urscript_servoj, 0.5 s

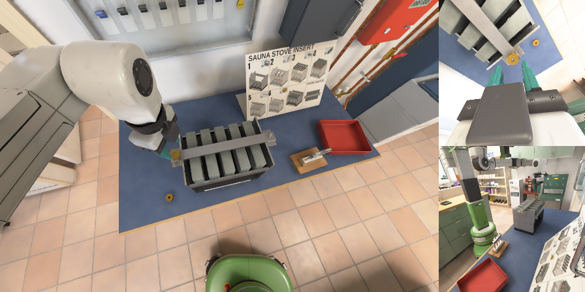R joints -95 90 96 98 -89 -84 102, 657 335 286, -1 1 -100, -97 25 1, 42. Torso joints 529. Camera 502 197 647, 41 1 -91, 3 -100 0
servoj([-1.6639, 1.5734, 1.6796, 1.7022, -1.5504, -1.4688, 1.7832])
rq_move(141)
set_torso([0.529])

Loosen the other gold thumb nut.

servoj([-1.6660, 1.5224, 1.7180, 1.6936, -1.4956, -1.4382, 1.7847])
